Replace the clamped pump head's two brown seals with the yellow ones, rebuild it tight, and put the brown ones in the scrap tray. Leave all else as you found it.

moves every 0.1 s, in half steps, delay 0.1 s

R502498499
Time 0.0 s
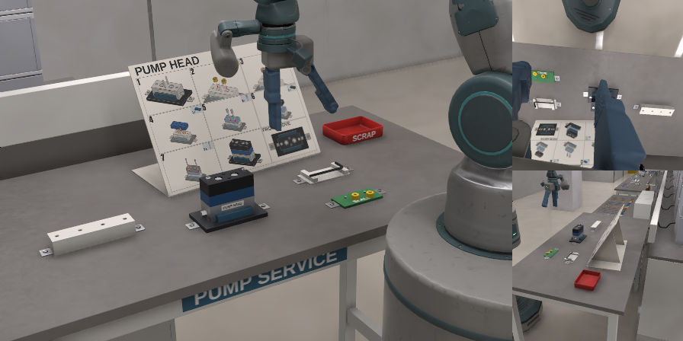C523 R509612560501600500404500471090e557485506

B505500500
B518501500
B534502500
B547502500
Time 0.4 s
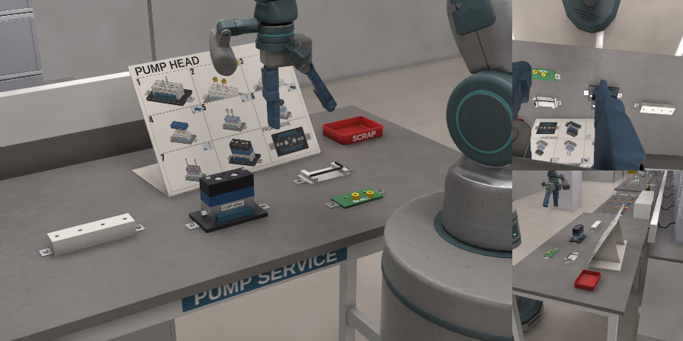C523 R508612563500600500404500471090e556485509

R500500504 B552502500
B548502500
B536502500
B519501500
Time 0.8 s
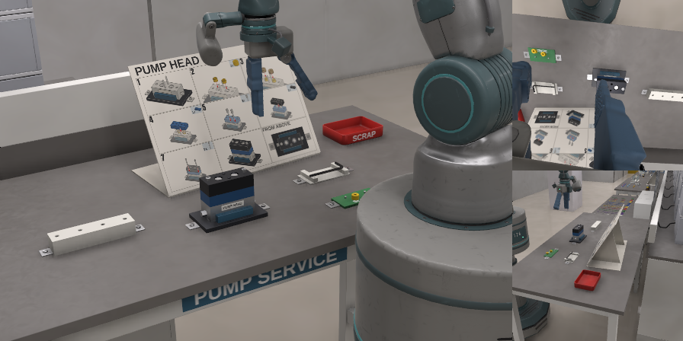C523 R501612583501600499404501471090e550485527

hold
hold
hold
hold
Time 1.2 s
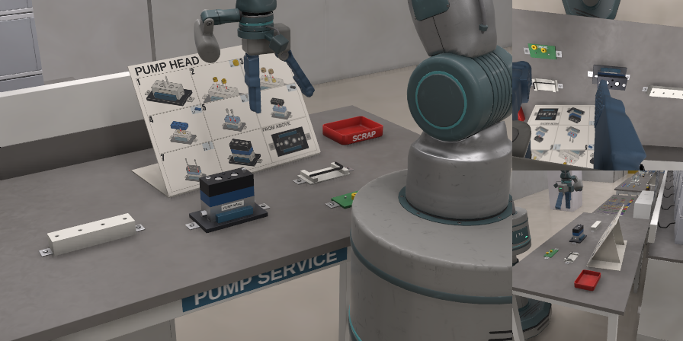C523 R500611584501600500404500471090e549484531

hold
hold
hold
R517508516492510506460
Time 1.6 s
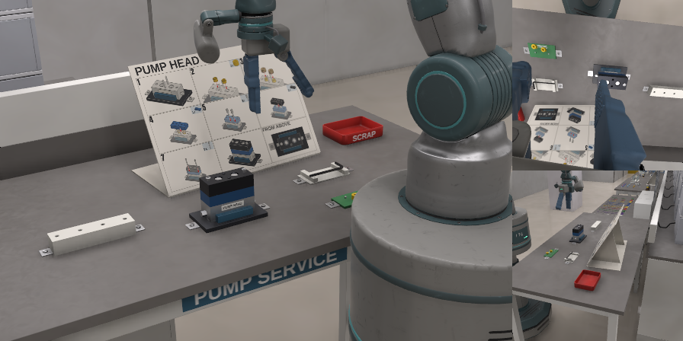C523 R500612585501600499404500471090e548485532

R532520535481520512460
R551532559471532517460
R560540573465538523460
R567544578461544525476
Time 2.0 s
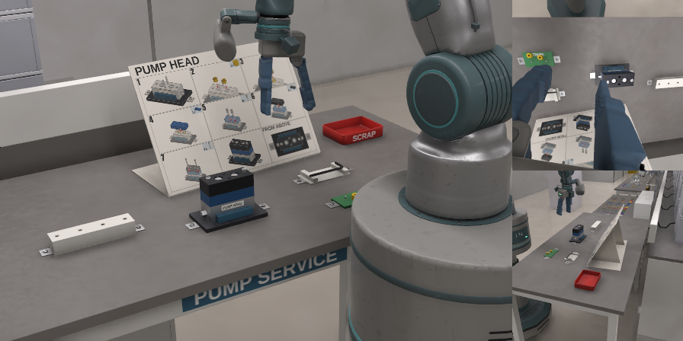C523 R507617593491599486401489488055e549487540

R567542578461544525500
R565540579461544525500
R565540579462544526500
R565542581462546526500
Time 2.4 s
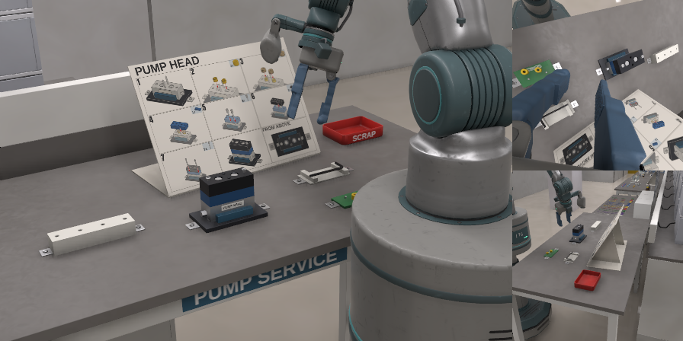C523 R520626609466588466407473524044e556499563

R565542581461546525500
R562548581461544525500
R555558575461544525500
R539574563461544525500
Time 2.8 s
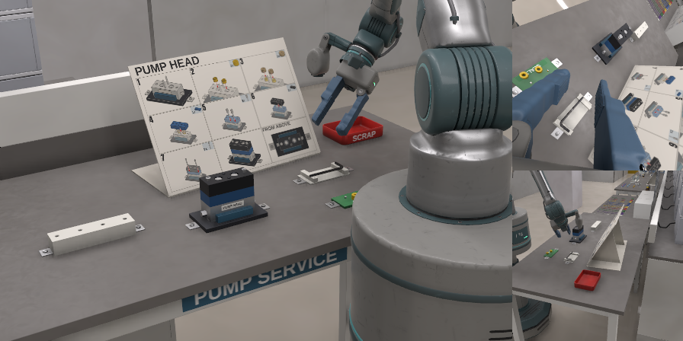C523 R533635626440568459425470559044e570518585

R523586549463542524500
R507582530468536521500
R498564514477528516500
R495534503488516508500
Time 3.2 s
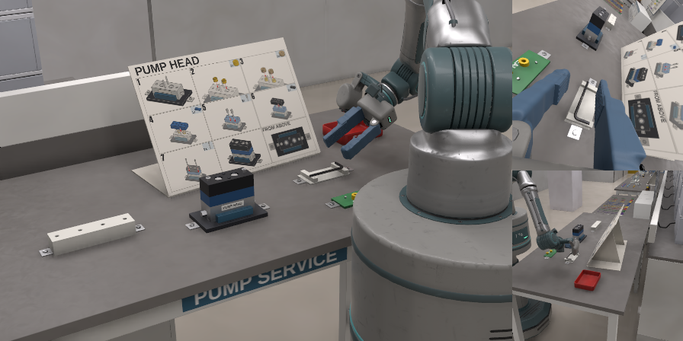C523 R537651636420547463449478583044e582544599

hold
R496498497
hold
hold
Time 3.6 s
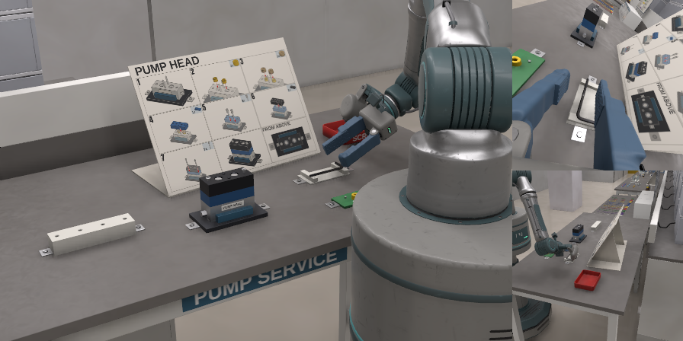C523 R537654636417544466453479586044e584550601

hold
hold
R497496495
hold
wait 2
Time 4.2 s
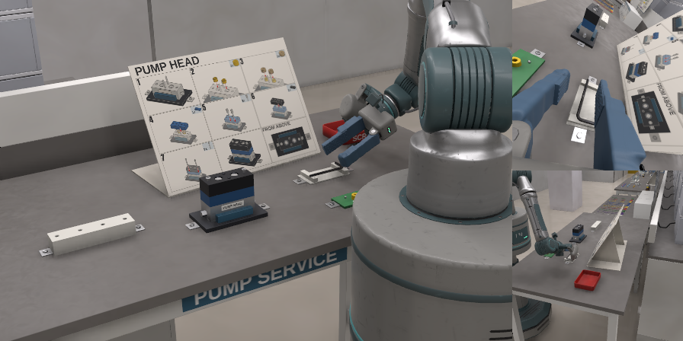C523 R537654636417544466453479586044e584549601

R497510495500500500470
R495522491
R494532489
R495532491
R498530492
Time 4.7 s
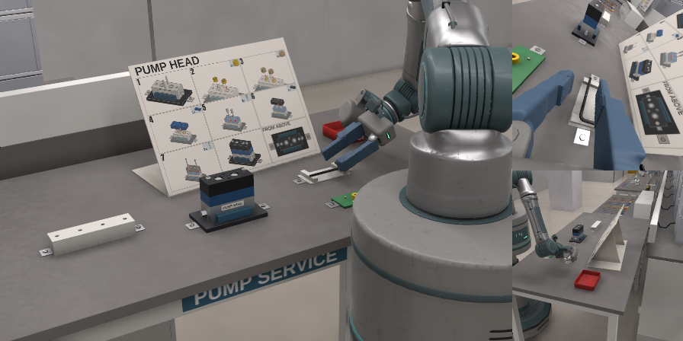C523 R536658635417544465453479586028e583552601

R499526494
R502522495
R501518493
hold
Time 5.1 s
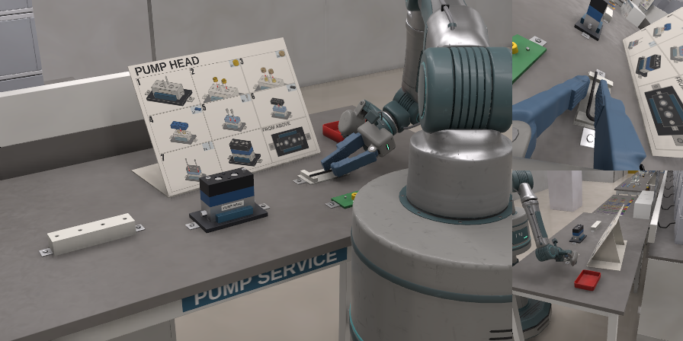C523 R536664634417544465453479586014e584557603

hold
hold
R498500496500500500485
hold
hold
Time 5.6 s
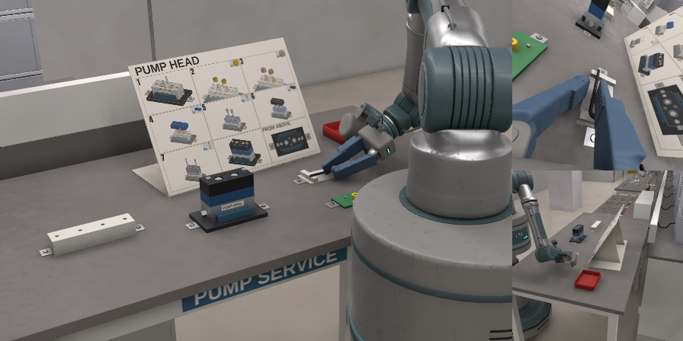C523 R536665633417544466453479586014e584557603

hold
R499500498502500499500
hold
hold
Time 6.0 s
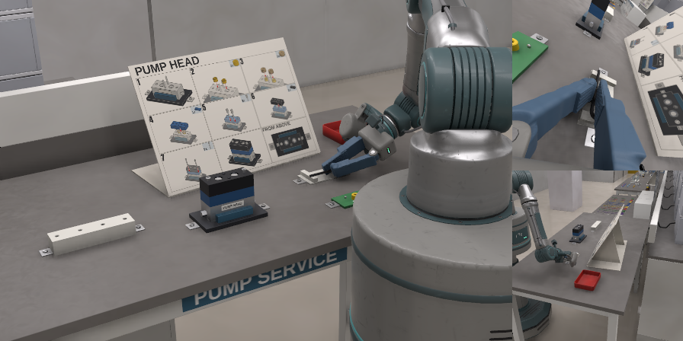C523 R536665633417544466454479586004e584557603

hold
R499494498
R499486498
R499472498
R499462498499500498500
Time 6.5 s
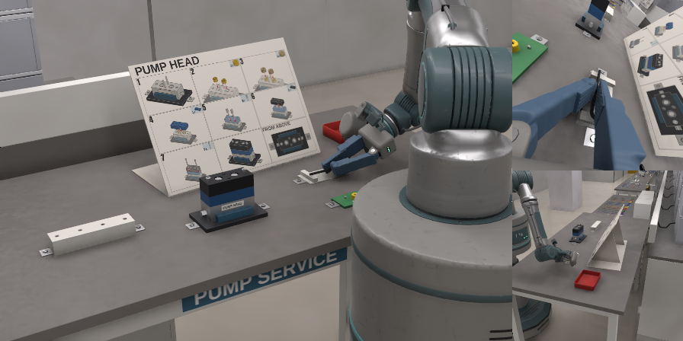C523 R536664633417544466454479586003e584556603

R499458498501502493500
R499456498502506483500
R499446498504510473500
R502432499503512467500
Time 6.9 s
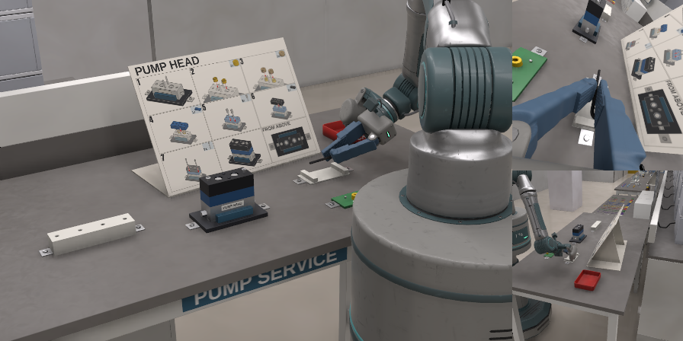C523 R536656634420551469455482587004e583547600

R502424499504512464500
R498424496505514461500
R489428488505514461500
R479434477505514461500
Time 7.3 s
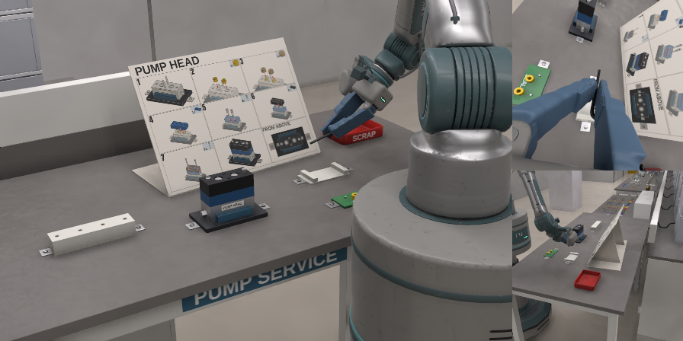C523 R537642634432570478460490591004e578524589

R466450466503512462500
R457464457503514462500
R451480449503514462500
R449486445505514461500
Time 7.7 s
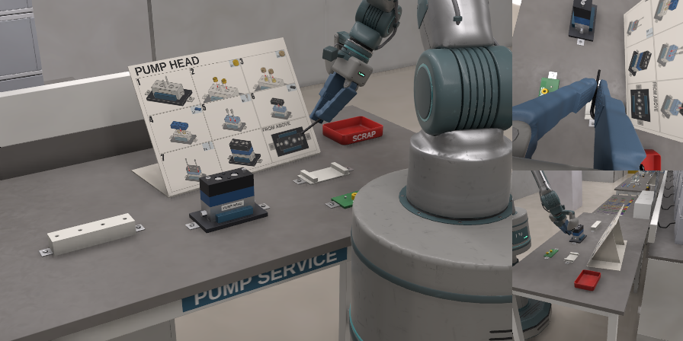C523 R530633627451586486468497595004e568507575

R449490445505512461500
R447490446504514464500
R449490445504514464500
R449488445503514462500
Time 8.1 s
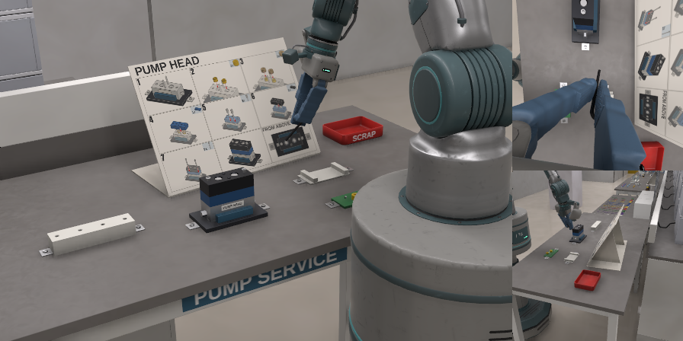C523 R519631616474596493477501597004e557498562

R452488446503514462500
R451488444503516462500
R452488446503516462500
R452488446503516462500
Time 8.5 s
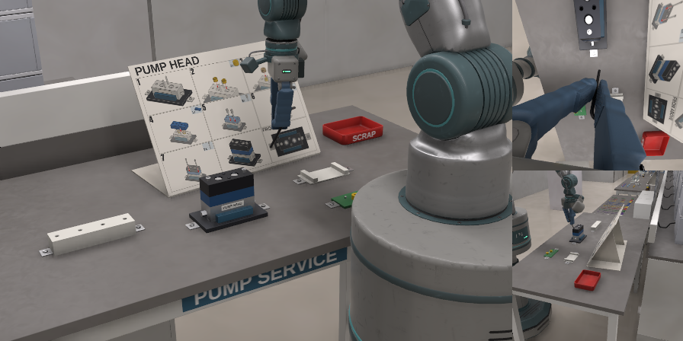C523 R509629605500600497487503599004e545495553

R452488446503514462500
R452490446504514464500
R454498445503514462500
R458506450504516464500
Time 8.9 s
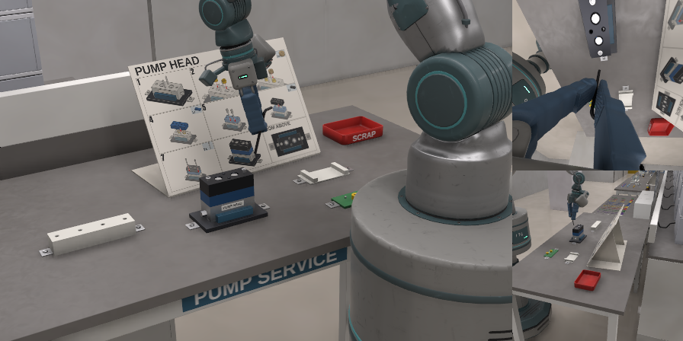C523 R499628595525597498498502600004e532497547

R472518463502512470500
R487524480502508479500
R500518491
R503506496501502497500
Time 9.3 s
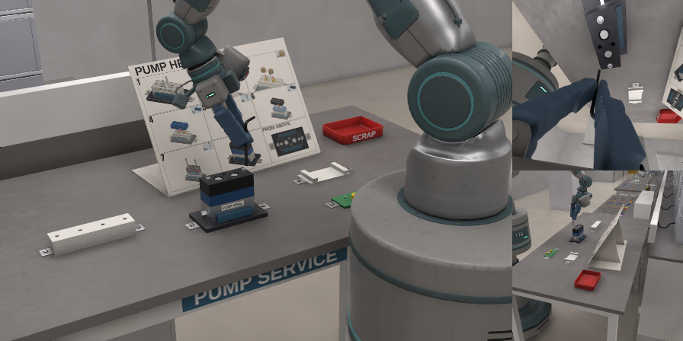C523 R493632589544590498505500600004e519505547

hold
hold
hold
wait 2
R506498499
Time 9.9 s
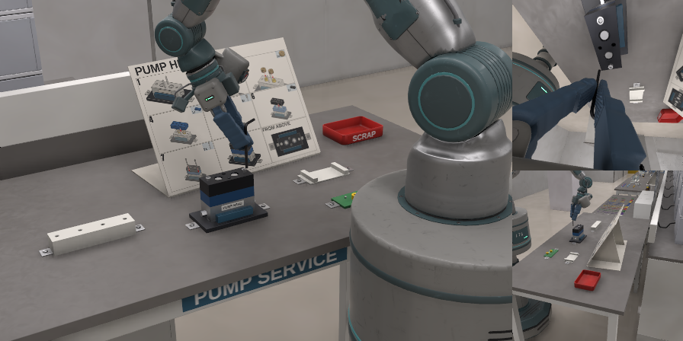C523 R493632589544590498506500600004e518506547

R507498501
hold
hold
hold
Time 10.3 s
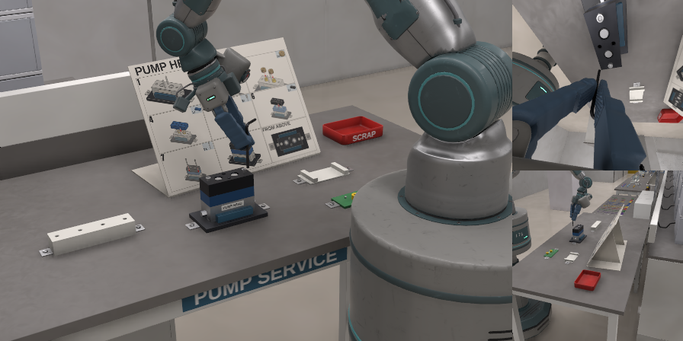C523 R494632589544590498506500600004e518506547

R497498513499502498500
R490500525497502495500
R490504528
R492506520
R499506507
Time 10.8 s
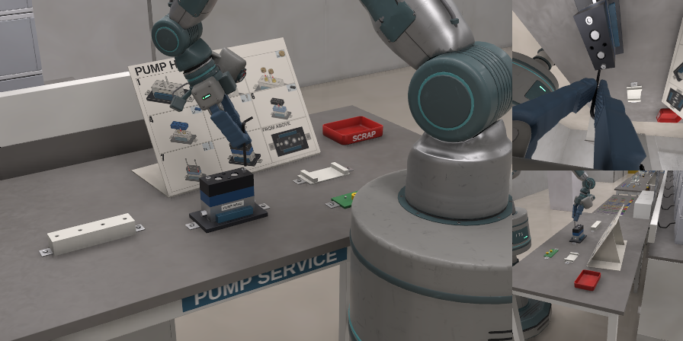C523 R492633593546589496507501600004e516510551

R501506502
R502508499
R502508499
R501506497
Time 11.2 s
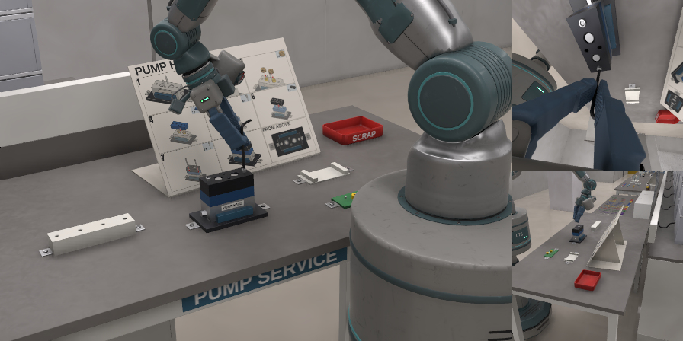C523 R492635594546589496507501600004e515511552

R502502499
hold
hold
R502498499501482502500
R502498499501466502500
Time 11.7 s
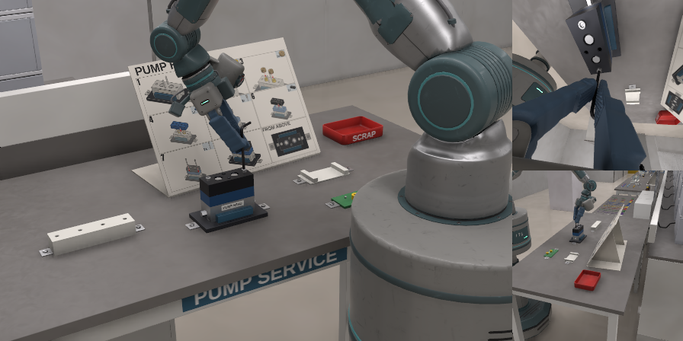C523 R492636594546589496507501600004e515512552

R502498499500458500500
R502498499500460500500
R502498499500458500500
R502498499500458500500
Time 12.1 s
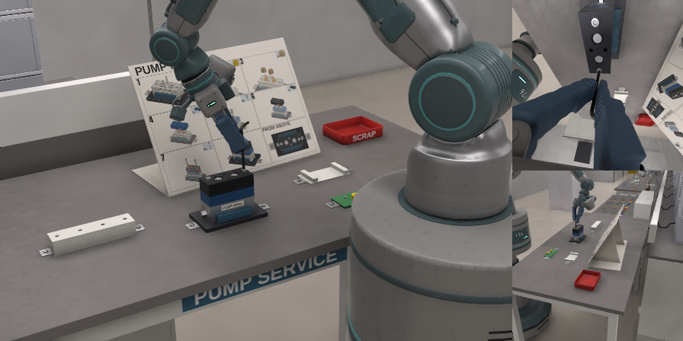C523 R491636594546589508481501598004e515509548

R502498499500458500500
R504498498500460500500
R503498496500458500500
R503498496500462500500
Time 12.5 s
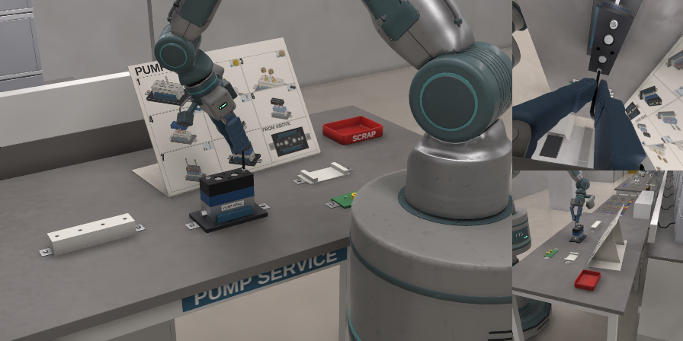C523 R491636594541589521453501588004e516506544

R501498497500476500500
hold
hold
R504496498498510501500
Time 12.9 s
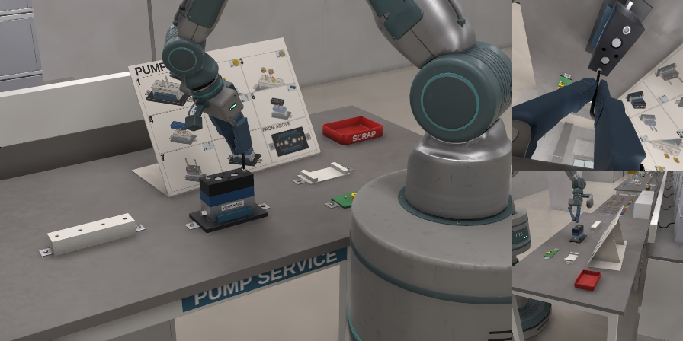C523 R491635594537589528438501578004e517504541

R504492498499518503500
R504482498
R500474496500508500500
R487476484500520500500
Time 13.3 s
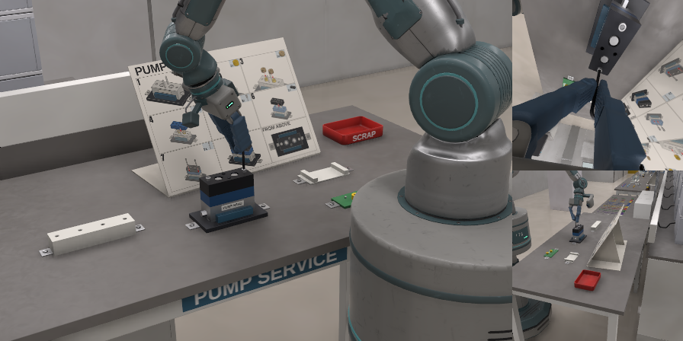C523 R491634594538589524445501583004e517504542

R470486468501540502500
R452494451501564502500
R441496438499576503500
R446500443499570503500
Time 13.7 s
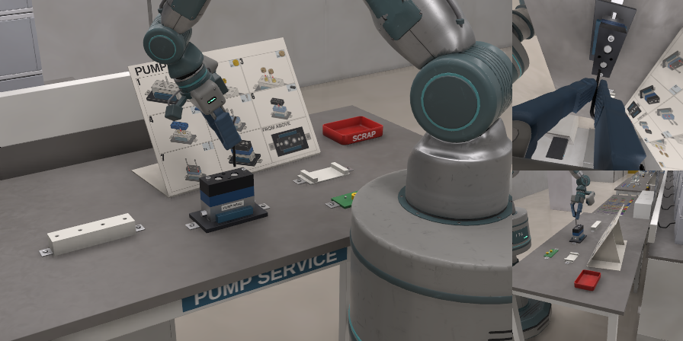C523 R486631588543589515467500595004e514506541

R459502456499554503500
R481502476498530501500
R495498491498512501500
hold
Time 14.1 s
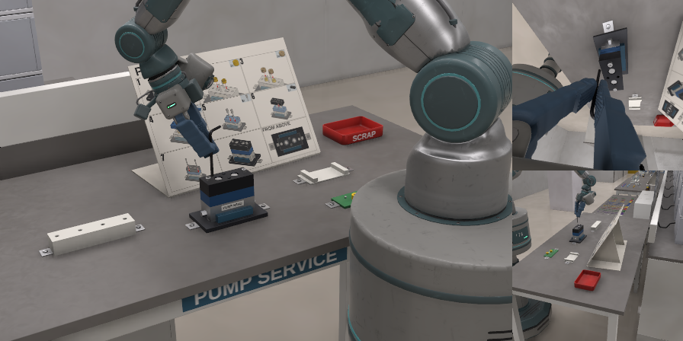C523 R476632579544590498505500600004e509511543

hold
hold
R496500513498500496500
R490504525499500494500
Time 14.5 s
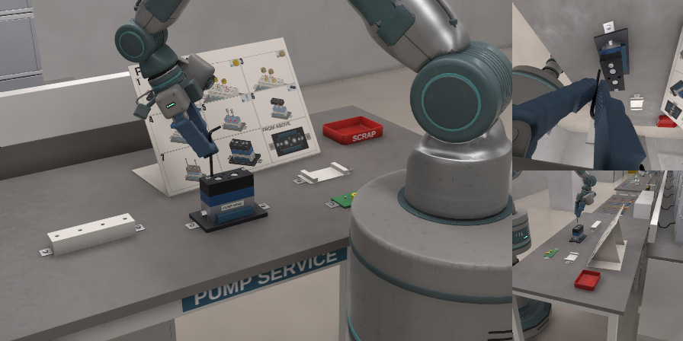C523 R476632579544590497506500600004e509511543

R490506528499500494500
R493506517
R499504507500500500500
R503506501
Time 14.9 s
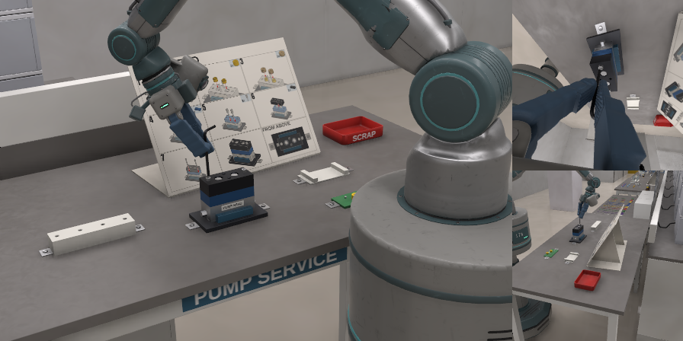C523 R474634584547588496506501600004e506516546

R502508499
R502510499
hold
hold
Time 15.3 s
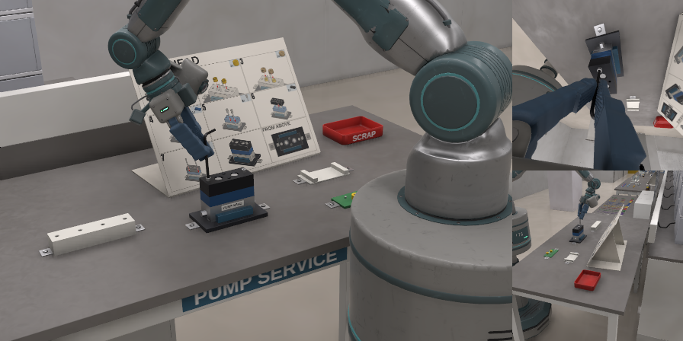C523 R474636584547588496507501600004e505517547

hold
R504498498500484500500
R504498498500468500500
R503498496502458499500
R503498496500458500500
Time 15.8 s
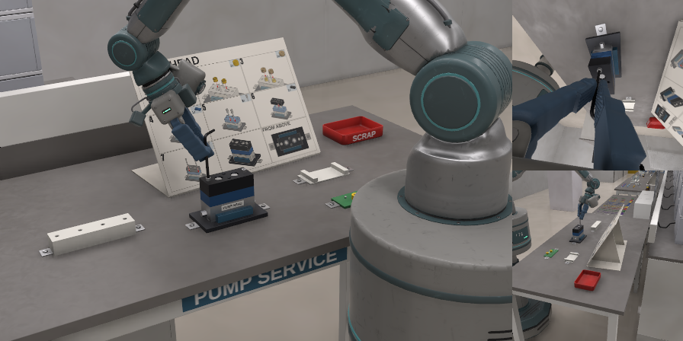C523 R474636585547588501496501600004e505516545

R504498498500458500500
R504498498498458501500
R503498496500458500500
R503498496499460498500
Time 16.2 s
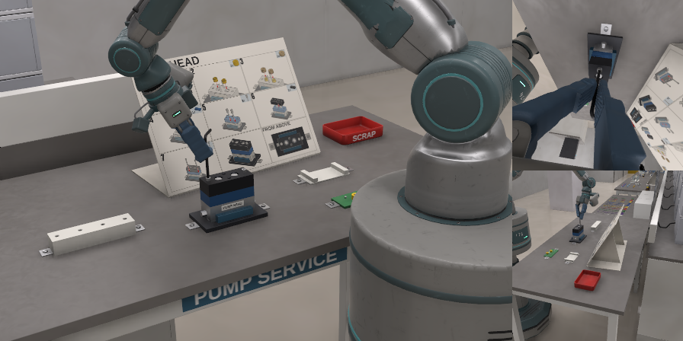C523 R474636584544588515467500594004e506513540

R503498496499460498500
R503498496497462499500
R503498496498474501500
hold
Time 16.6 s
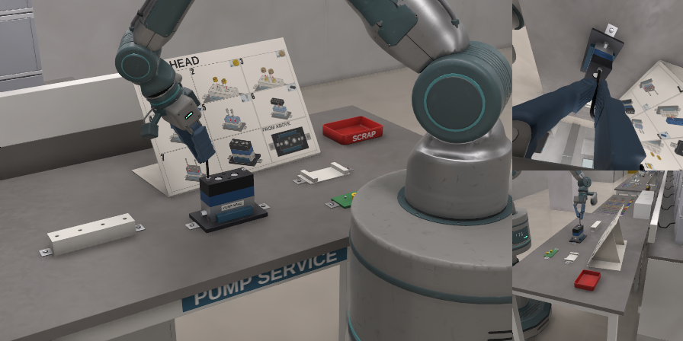C523 R474636584539588528442500581004e508509536

hold
R504496498499512498500
R504494498499520498500
R504484498500516500500
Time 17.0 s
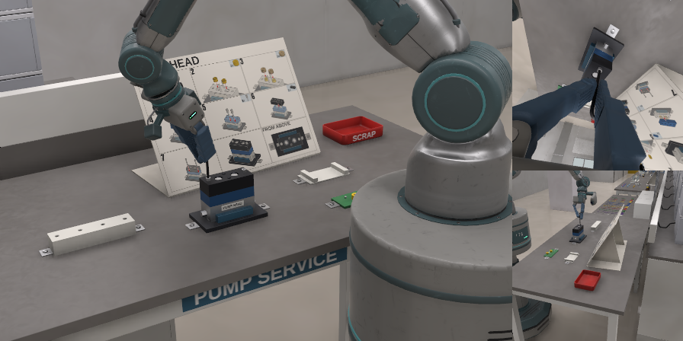C523 R474636584538588528439501579004e508509536

R503474496
R495468494501492502500
R482472491498482501500
R460482487498472501500
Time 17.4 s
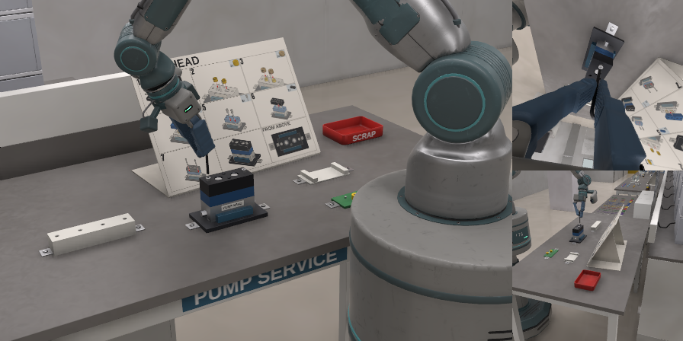C523 R474632584539588526443501582004e509508536

R441490481500466500500
R432500477500462500500
R431504475500460500500
R431506475499458503500
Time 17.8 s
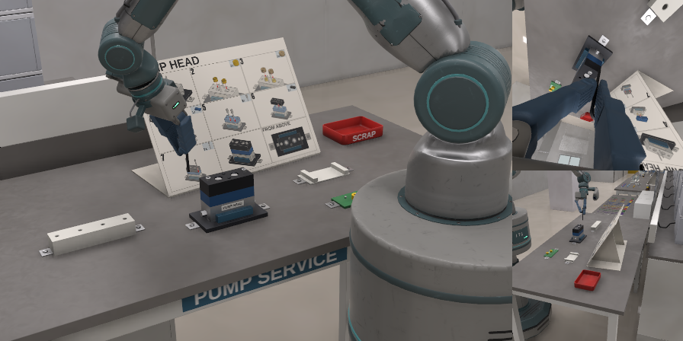C523 R463630581533588534427502568004e506508531

R431506475499458503500
R429504476499460503500
R429506476499460503500
R431510475499460503500
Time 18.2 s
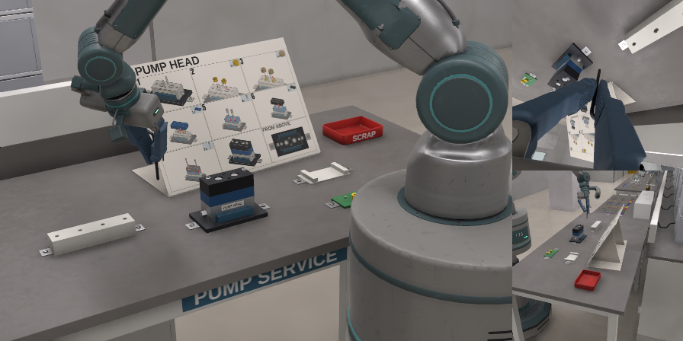C523 R448632576522589541410502544004e502511527

R433512474498460501500
R433516474496460502500
R433520474499460503500
R433526476499460503500
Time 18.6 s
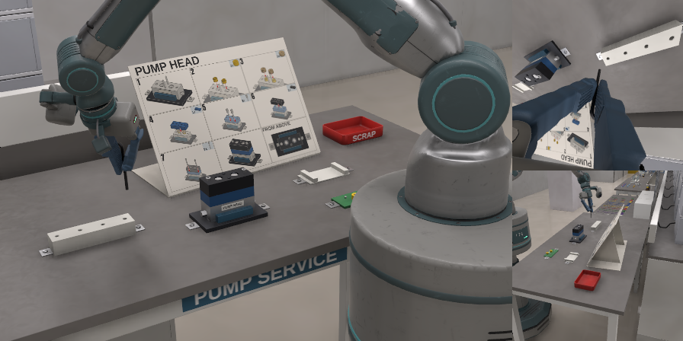C523 R434635571510589544402502518004e498515523

R435528475499458503500
R439532478497458504500
R443534477497462504500
R454530481499468503500
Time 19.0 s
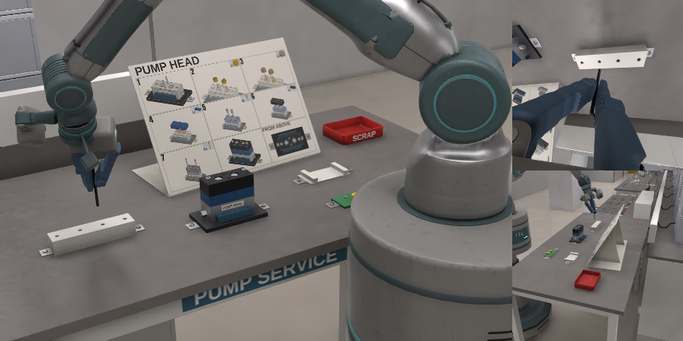C523 R420641567496590544401501489004e493520521

R468522485499476503500
R485510492
R496502497500496500500
hold
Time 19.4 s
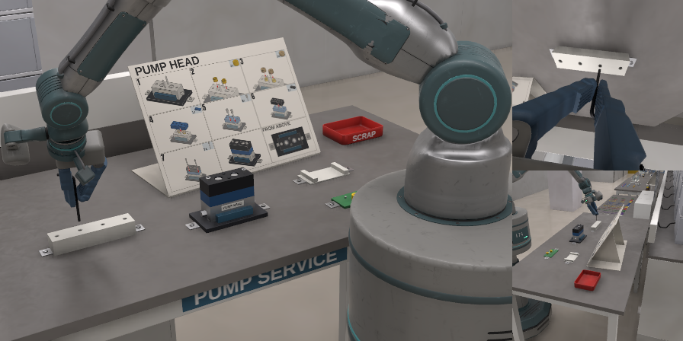C523 R412646564488590542404500472004e490524521

R504496498500500500500
hold
hold
R502508504505500502500
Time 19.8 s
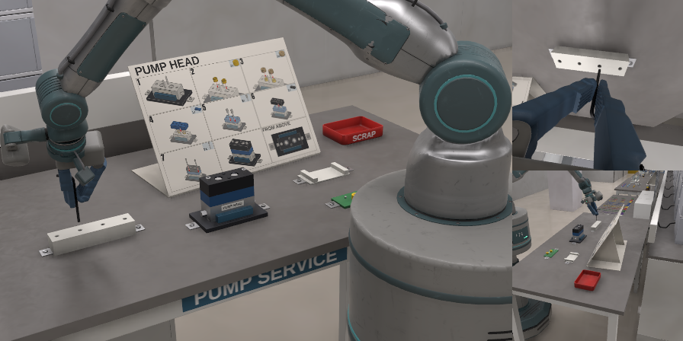C523 R412646564488590542404500472004e490524521

R499518507511500503500
R500524504511500503500
R503516501
R504514500
